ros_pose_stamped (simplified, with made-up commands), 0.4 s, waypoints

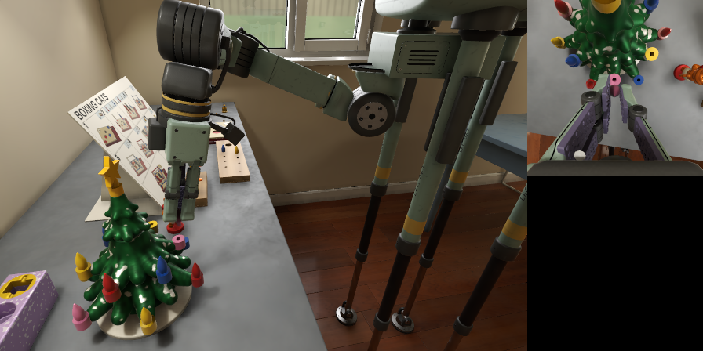R 596 377 166, 18 8 -98, 46 -89 1, 11. Base. Camera 432 728 422, 7 -87 -48, -100 -9 1
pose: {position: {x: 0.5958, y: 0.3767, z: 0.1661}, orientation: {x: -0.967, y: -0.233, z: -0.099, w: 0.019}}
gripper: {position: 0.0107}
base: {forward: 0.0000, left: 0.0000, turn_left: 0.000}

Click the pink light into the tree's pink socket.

pose: {position: {x: 0.6013, y: 0.3791, z: 0.1561}, orientation: {x: -0.967, y: -0.233, z: -0.101, w: 0.021}}
gripper: {position: 0.0003}
